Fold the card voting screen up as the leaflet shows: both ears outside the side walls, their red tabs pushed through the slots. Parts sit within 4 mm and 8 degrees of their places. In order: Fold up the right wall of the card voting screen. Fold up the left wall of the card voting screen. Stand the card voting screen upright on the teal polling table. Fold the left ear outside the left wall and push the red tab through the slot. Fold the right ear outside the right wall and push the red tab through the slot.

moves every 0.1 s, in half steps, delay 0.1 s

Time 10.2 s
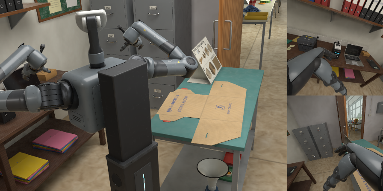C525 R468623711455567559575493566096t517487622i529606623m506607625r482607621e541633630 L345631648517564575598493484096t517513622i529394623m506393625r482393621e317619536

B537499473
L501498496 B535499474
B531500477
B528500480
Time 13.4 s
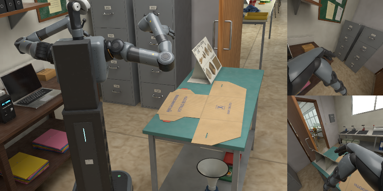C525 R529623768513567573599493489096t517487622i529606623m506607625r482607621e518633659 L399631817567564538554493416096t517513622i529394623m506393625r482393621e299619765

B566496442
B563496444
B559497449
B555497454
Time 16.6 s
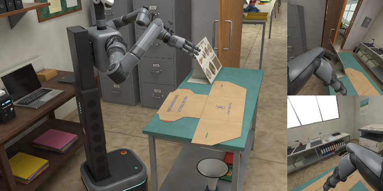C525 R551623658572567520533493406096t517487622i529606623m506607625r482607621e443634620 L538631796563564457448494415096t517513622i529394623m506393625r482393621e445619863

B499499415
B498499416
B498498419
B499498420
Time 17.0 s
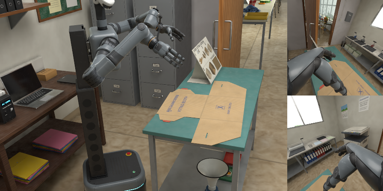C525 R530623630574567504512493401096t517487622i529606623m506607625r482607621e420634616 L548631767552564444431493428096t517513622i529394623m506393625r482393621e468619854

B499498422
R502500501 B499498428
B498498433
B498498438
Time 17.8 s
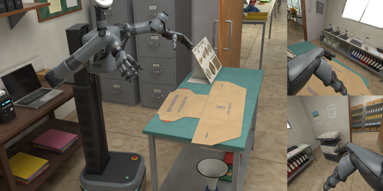C525 R478623593570567474472493404096t517487622i529606623m506607625r482607621e372633623 L549631711526564428408494462096t517513622i529394623m506393625r482393621e510619823

B499498466
R502500501 B499498474
B498498481
R502498501 B499498488
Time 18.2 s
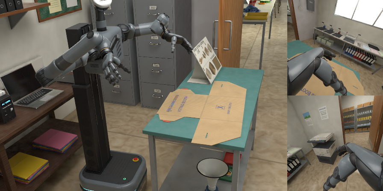C525 R463623586567567467462493408096t517487622i529606623m506607625r482607621e360633628 L545631697518564425404494471096t517513622i529394623m506393625r482393621e518619812

R503498502 L501500503
hold
hold
R499500502
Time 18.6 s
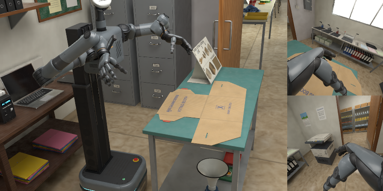C525 R460623586566567465460493409096t517487622i529606623m506607625r482607621e358633629 L544631695516564425404494474096t517513622i529394623m506393625r482393621e520619810

L499498502
hold
hold
hold
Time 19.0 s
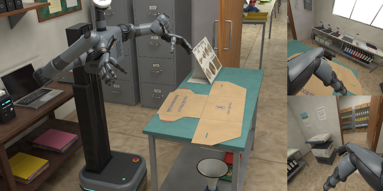C525 R459623586566567466460493409096t517487622i529606623m506607625r482607621e358633629 L544631695516564425404494473096t517513622i529394623m506393625r482393621e520619810

R522542500497488508500 L518530505509504501500 B500500500
R540582500495476516500 L534558510517508499500
R549600501495472518500 L541570510522510500500
R552602501494472520500 L541570510522510500500
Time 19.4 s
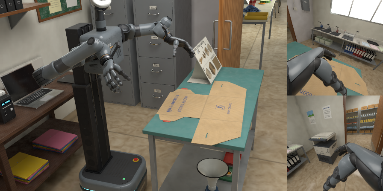C525 R466637586564572472473487404096t517487622i529606623m506607625r482607621e357633630 L550641697513572431403496478096t517513622i529394623m506393625r482393621e519621812

R550602500494472520500 L540570512522510500500
R549600501495472518500 L540570512522510500500
R548600503495472518500 L540570512522510500500
R550600504494470520500 L540570512522510500500
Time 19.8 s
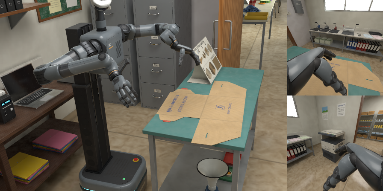C525 R475656586558579481493481402096t517487622i529606623m506607625r482607621e359630627 L557654699509581441401499484096t517513622i529394623m506393625r482393621e519623812

R548598510494470520500e545466465 L540570512522508500500
R547594519495472518500e550460461 L541572510522508500500
R544584531495472518500e555464464 L539570509520510499500
R541576544494470520500 L540570512520510499500
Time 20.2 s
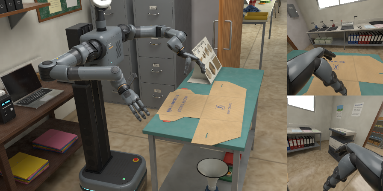C525 R486679591548587490519478404096t517487622i529606623m506607625r482607621e371622618 L567672702505590456400501492096t517513622i529394623m506393625r482393621e520627809

R535568556494472520500 L540570512522510500500
R529560569495472518500 L538570511522510500500
R525552581495472518500e540530483 L538570511522510500500e504508486
R523546592495472518500e531560489 L538570511522508500500e505522470
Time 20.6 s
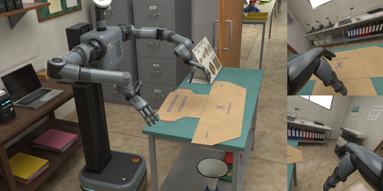C525 R493693605537593495542478412096t517487622i529606623m506607625r482607621e382621612 L576688705502596471400502500096t517513622i529394623m506393625r482393621e521630803

R523542599495472518500e529570493 L539568509520508499500
R522540601494472520500e535574497 L537570510522510500500
R523540604494470520500e542576501 L538572511522510500500
R524540602495472518500e546578506 L539570509520510499500
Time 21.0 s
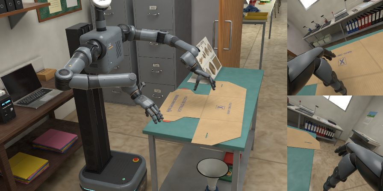C525 R497702627524597497562482424096t517487622i529606623m506607625r482607621e390637611 L584703708500599487400501507096t517513622i529394623m506393625r482393621e522635795

R523540604495472518500 L538570511520510499500
R522538601495472518500 L537564510520508499500
R522540601495472518500 L522540507513504499500
R520538597496474517500 L508514503
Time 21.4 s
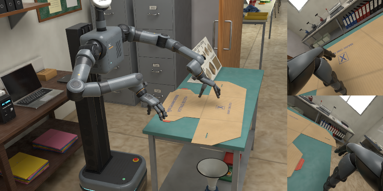C525 R502711649511599496579489439096t517487622i529606623m506607625r482607621e403653614 L591716710499600500401499513096t517513622i529394623m506393625r482393621e522639786

R512522561498484511500
R503506521
hold
hold
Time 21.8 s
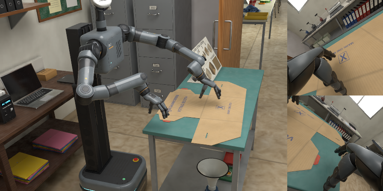C525 R503714657506600496583493445096t517487622i529606623m506607625r482607621e409657616 L592716711500600500401500513096t517513622i529394623m506393625r482393621e522639786

hold
hold
L501528498
L501552496
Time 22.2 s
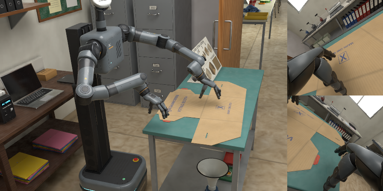C525 R503714657506600496583493445096t517487622i529606623m506607625r482607621e409657616 L592718710500600500401500513096t517513622i529394623m506393625r482393621e522640785

L498552496
L499536497
L500530500
L501524503
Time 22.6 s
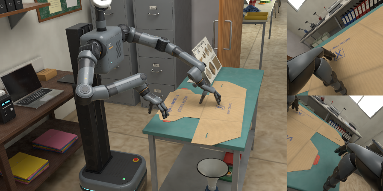C525 R503714656506600496583493445096t517487622i529606623m506607625r482607621e408657616 L592727710500600500401500513096t517513622i529394623m506393625r482393621e521644781

L499514502
hold
L500510500501498503500
hold
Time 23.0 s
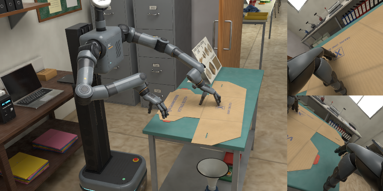C525 R503714656506600496583492445096t517487622i529606623m506607625r482607621e408657616 L592728710502600500401502512096t517513622i529394623m506393624r482393621e520645781

Lm500500501
L498510499
L498510482499502504500
L496514459
L488514439499504504500
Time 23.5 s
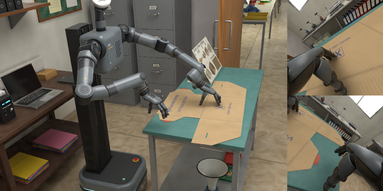C525 R503714657506600496583492445096t517487622i529606623m506607625r482607621e409657616 L592728708502600500401502512096t517513622i529394623m506392624r482393621e520645777

L476512427
L458512422501506506500m500504502
L440510427501506506500m500506502
L424510438499506504500m500508503
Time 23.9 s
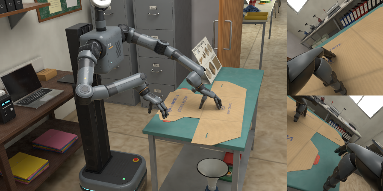C525 R503714657506600496583493445096t517487622i529606623m506607625r482607621e409657616 L587728693502600500401502514096t516513622i529394623m506386623r482393621e519645766

L416510449499506504500t501500500m500510503
L411510465m500511503e496512509
L407510477m500512503e497514515
L411510487501502506500t502501500m500512502e498508518
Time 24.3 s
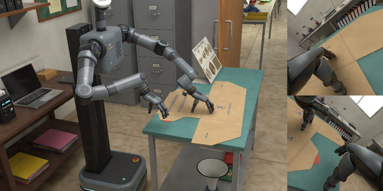C525 R503714656506600496583493445096t517487622i529606623m506607625r482607621e408657616 L570728684502600499401502517096t516512622i529394623m506388624r482393621e518647767

L416510493m500512502e498508513
L425510498501502506500m500511502
L432510501m500511502
L438510503
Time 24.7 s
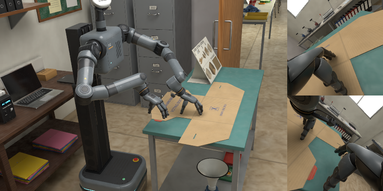C525 R503714656506600496583493445096t517487622i529606623m506607625r482607621e408657616 L555728682503600499402503518096t518513622i529394623m506392625r482393621e519647770

L445510504
L465510503t500499500
Lt499499500
Lm500508501
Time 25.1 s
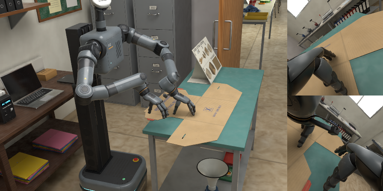C525 R503714656506600496583493445096t517487622i529606623m506607625r482607621e408657616 L545728682503600499402503518096t518513622i529394623m506394625r482393621e518648771

hold
hold
L493510503501502506500
hold
L496510502
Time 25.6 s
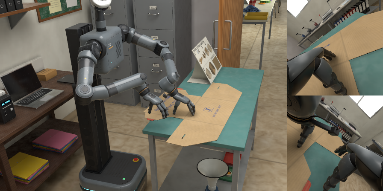C525 R503714657506600496583493445096t517487622i529606623m506607625r482607621e409657616 L545728682502600500402502519096t517513622i529394623m506393624r482393621e518648771

hold
hold
Lt499500500m500508502
hold
hold
Lt500500499
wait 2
Lt500500501m500508502
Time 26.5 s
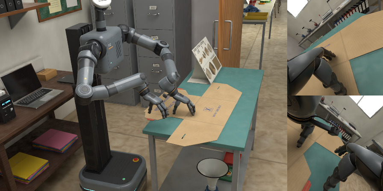C525 R503714657506600496583493445096t517487622i529606623m506607625r482607621e408657616 L545728682502600500402502519096t517512621i529394623m506393624r482393621e518648771

hold
Lt500500501
hold
hold
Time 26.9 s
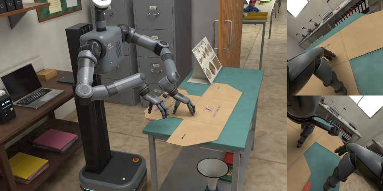C525 R503714657506600496583493445096t517487622i529606623m506607625r482607621e408657616 L545728682502600500402503519096t517513622i529394623m506393624r482393621e518648771

L501490510499496504500
L508462524499490504500
L526454548494482501500m500501501
L536468569492472497500m500494499e507488558
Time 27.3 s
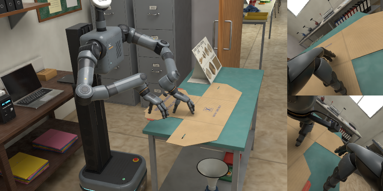C525 R503714656506600496583493445096t517487622i529606623m506607625r482607621e408657616 L546725685502600499401502516096t517513622i529394623m506400626r482393621e520646773

L541484582492466494500m500493498e503494562
L543490584492464494500e499496559
L545494585492464494500
L544492582492466494500
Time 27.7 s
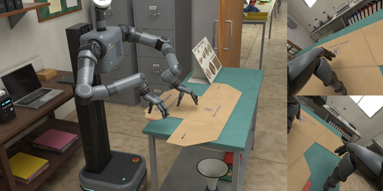C525 R503714657506600496583493445096t517487622i529606623m506607625r482607621e408657616 L554720701506600494400505492096t517513622i529394623m506394625r482393621e521644786

L543492584492466494500
L545492585493464493500
L543492584493464493500
L543492584492466494500
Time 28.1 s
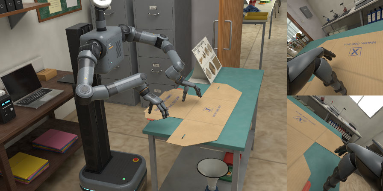C525 R503714657506600496583493445096t517487622i529606623m506607625r482607621e408657616 L565718721514598489407509463096t517513622i529394623m506393624r482393621e519641800

L544492582492466494500
L544492582493466493500
L541492582493466493500
L543492584492464494500
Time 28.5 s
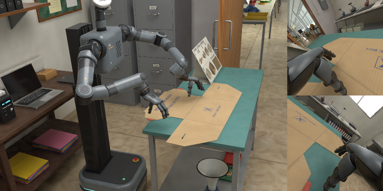C525 R503714656506600496583493445096t517487622i529606623m506607625r482607621e408657616 L574716736520597487418510443096t517513622i529394623m506393624r482393621e517639807

L543492584492464494500e487498530
L543492584492464494500e487500527
L543494584493466493500
L544492582493466493500
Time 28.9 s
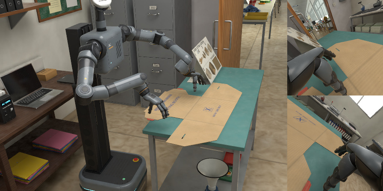C525 R503714656506600496583493445096t517487622i529606623m506607625r482607621e408657616 L585714757529595487439508421096t517513622i529394623m506393624r482393621e514638815

L544492582492464494500
L544492579492466494500
L529494558496476495500
L511498524
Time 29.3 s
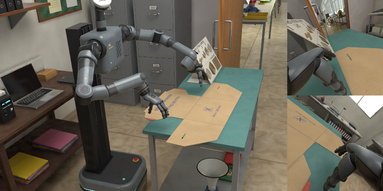C525 R503714656506600496583493445096t517487622i529606623m506607625r482607621e408657616 L594712774536593490461505408096t517513622i529394623m506393624r482393621e513637818

hold
L500500500500500500500
hold
L500500500
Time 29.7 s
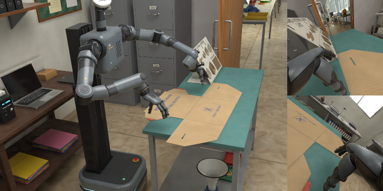C525 R503714656506600496583493445096t517487622i529606623m506607625r482607621e408657616 L595712775536593490463505407096t517513622i529394623m506393624r482393621e513637818

B506500493
B519500480
L503502495 B530499467
R507506493 L508506491 B530499466
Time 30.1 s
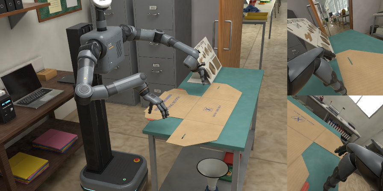C525 R504713652507600495581492442096t517487622i529606623m506607625r482607621e409657614 L600711767536592489460505409096t517513622i529394623m506393624r482393621e523637810

B520500479
R496498502 L495496504
hold
hold
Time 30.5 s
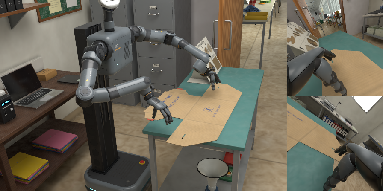C525 R508715642505600496578494437096t517487622i529606623m506607625r482607621e408657612 L610713751534593488455505411096t517513622i529394623m506393624r482393621e531637803

L495496504
hold
hold
hold
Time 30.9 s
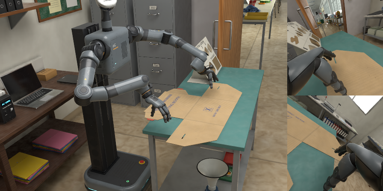C525 R507714644506600496578493438096t517487622i529606623m506607625r482607621e409657613 L608712754535593487455505411096t517513622i529394623m506393624r482393621e531637804

hold
hold
hold
Lt507496502i500497499m500499500
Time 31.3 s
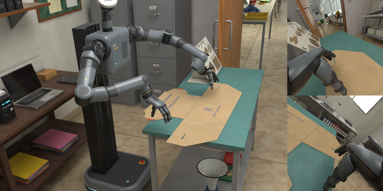C525 R506714644506600495578492438096t517487622i529606623m506607625r482607621e409657613 L608712754535593487455505411096t517513622i529394623m506393624r482393621e531637804

Lt537474501i501488494m500490499r500496499
Lt558443488i503473483m500479495r499487495
Lt552418468i504468476m500462483r497473485
Lt514411453i503476481m500465480r497470480
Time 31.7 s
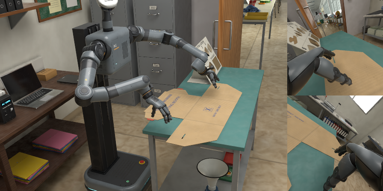C525 R507714644506600495578493438096t517487622i529606623m506607625r482607621e409657613 L608712754535593487455505411084t564478619i531379616m506378622r481385618e531637804

Lt485434461m500480486
Lt482467481i501494494m500491491r499490491
Lt492492496i500499498m500497497
Lt497499500i498515507m500509506r500503503
